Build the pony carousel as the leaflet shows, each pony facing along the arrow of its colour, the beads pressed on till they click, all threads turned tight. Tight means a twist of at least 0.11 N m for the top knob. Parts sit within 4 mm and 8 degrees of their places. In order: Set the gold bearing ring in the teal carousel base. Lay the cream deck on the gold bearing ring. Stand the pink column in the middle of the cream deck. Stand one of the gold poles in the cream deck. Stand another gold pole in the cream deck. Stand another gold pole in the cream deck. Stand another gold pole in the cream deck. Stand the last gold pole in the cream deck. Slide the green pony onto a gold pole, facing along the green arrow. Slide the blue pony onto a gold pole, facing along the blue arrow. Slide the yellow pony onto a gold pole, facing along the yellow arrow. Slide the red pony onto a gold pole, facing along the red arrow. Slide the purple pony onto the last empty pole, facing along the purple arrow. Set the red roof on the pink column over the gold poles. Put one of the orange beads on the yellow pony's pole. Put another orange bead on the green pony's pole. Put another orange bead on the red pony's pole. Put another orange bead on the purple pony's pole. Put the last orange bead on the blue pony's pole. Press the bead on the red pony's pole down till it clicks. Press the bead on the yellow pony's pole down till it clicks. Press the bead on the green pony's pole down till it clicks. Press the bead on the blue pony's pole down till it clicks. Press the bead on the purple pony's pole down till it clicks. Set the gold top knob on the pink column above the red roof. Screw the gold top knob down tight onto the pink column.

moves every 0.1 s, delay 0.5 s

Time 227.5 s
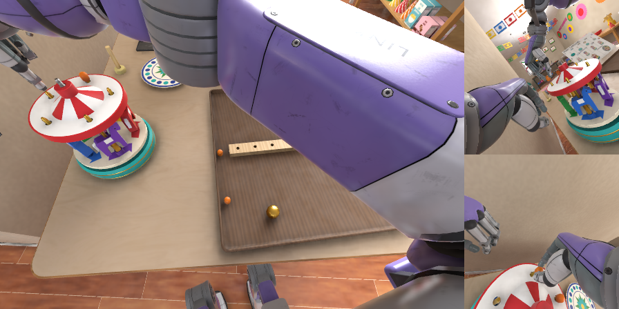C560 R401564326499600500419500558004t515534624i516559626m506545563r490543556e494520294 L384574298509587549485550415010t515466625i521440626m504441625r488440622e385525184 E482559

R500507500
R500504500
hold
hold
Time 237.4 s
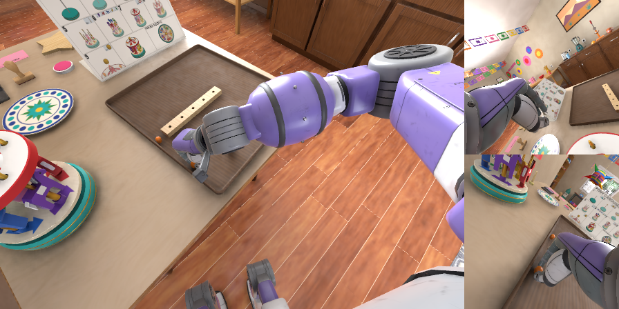C560 R475612308500600500415500552003t515534624i516560625m507544568r490542559e569550312 L384541298509587549484550415010t515466625i521440626m504441625r488440622e386522182 E482559

Rm500501498r500501499
hold
hold
R503491507500502500500 L503494490
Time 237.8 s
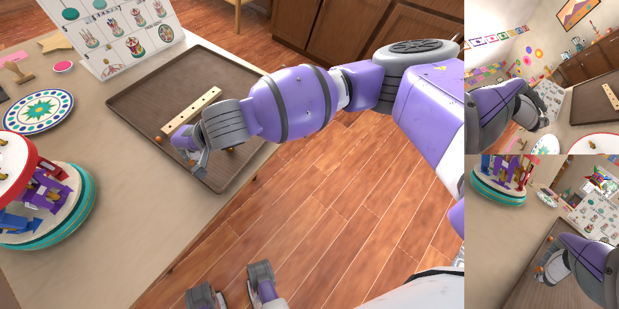C560 R475608308500600500415500552003t515534624i516560625m507544564r490543557e569548312 L384541298509587549484550415010t515466625i521440626m504441625r488440622e385522182 E482559

R507481516500504500500 L507487478
R511471524500506500500 L511480466
R514465529500507500500 L514476459
R515460533500509500500 L515474455
R516459534500509500500e514472499 L515473453
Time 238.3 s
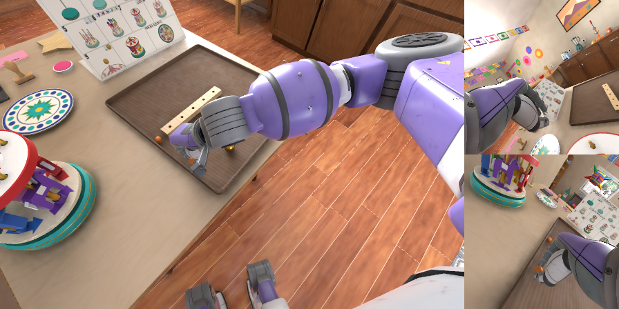C560 R475607308500600500415500553003t515534624i516560625m507545562r490544556e569546313 L384541296509587549484550415010t515466625i521440626m504441625r488440622e386521180 E482559

R516459535500509500500 L515472452
R516459535500509500500 L516472453
R516460534500509499500 L515474455
R516459535500510499500 L514475458
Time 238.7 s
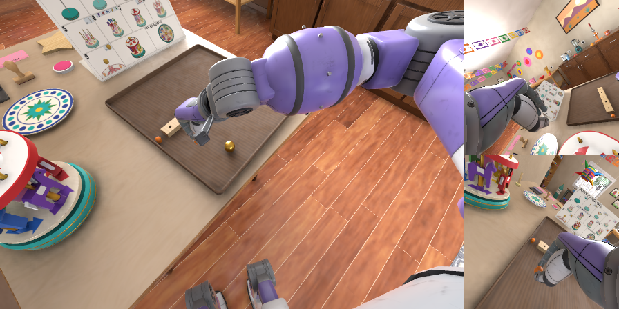C560 R480593320500600500421500561003t515534624i516560625m507545562r490544556e575537313 L389531280509587549485550415010t515466625i521440626m504441625r488440622e394516166 E482559

R515460533500509500500 L511481466
R514464531500508500500e504482498 L508486475
R511472524500506500500e500483499 L504492487
R507479518501505500500e501489499
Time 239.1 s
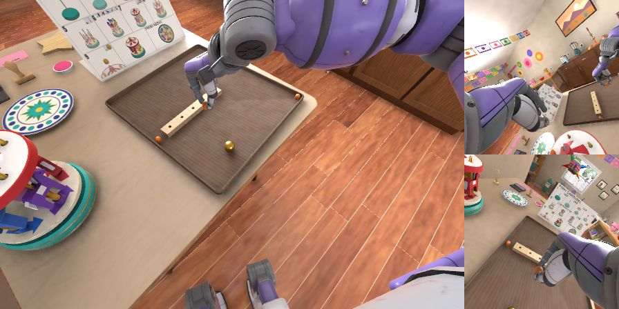C560 R487576335500600500430500571003t515534624i516560625m507545562r490544556e580528312 L396520261508586550485550415010t515466625i521440626m504441625r488440622e406516151 E482559

R504490509
hold
R500500500
hold
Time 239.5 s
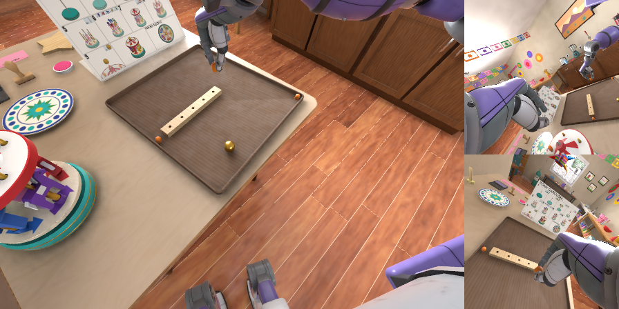C560 R492561347500600500438500579003t515534624i516560625m507545562r490544556e581520311 L400514250509587549485550415010t515466625i521440626m504441625r488440622e413518146 E482559

hold
R500500500 B500500505
B500500516
B500500528
B501500540
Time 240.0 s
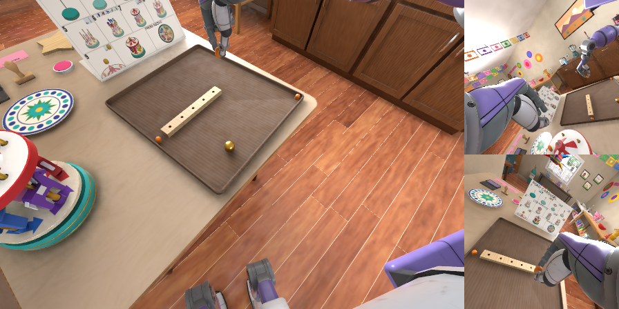C560 R493558350500600501440499580003t515534624i516560625m507545562r490544556e581519311 L400514250509587549484550415010t515466625i521440626m504441625r488440622e412518146 E482559

B501500550
B501500560
B501500568
L500500499 B501500575
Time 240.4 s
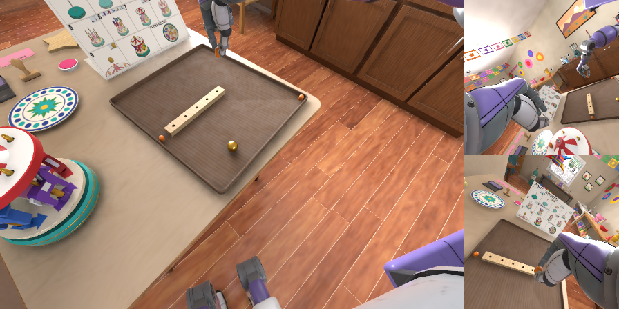C560 R493558350500600501440499580003t515534624i516560625m507545562r490544556e581519311 L400514250509587549484550415010t515466625i521440626m504441625r488440622e412518146 E482559

B501500578
B501500581
B501500581
B501500582
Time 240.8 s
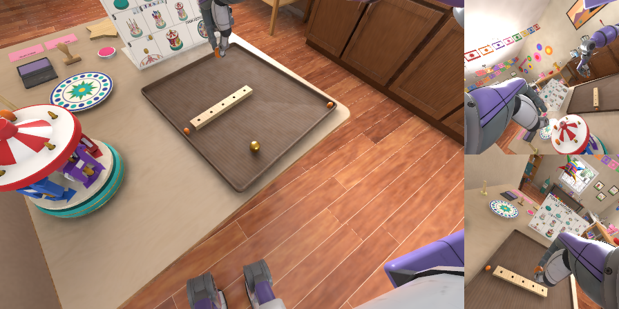C560 R493558349500600501440499580003t515534624i516560625m507545562r490544556e581519311 L400514250509587549484550415010t515466625i521440626m504441625r488440622e412518146 E482559

B501500577
B501500574
B500500567
B500500557
